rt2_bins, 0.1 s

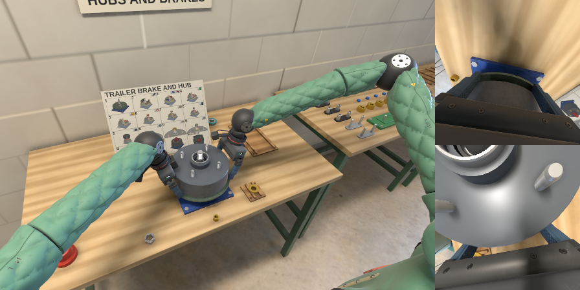R 685 138 72, -2 30 -95, 100 7 0, 110. L 671 341 72, 2 -31 -95, 100 7 0, 110. Base. Camera 98 456 757, 68 -33 -66, -39 -92 6

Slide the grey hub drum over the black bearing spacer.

0 128 128 128 128 128 128 0 128 128 128 128 128 128 0 128 128 128
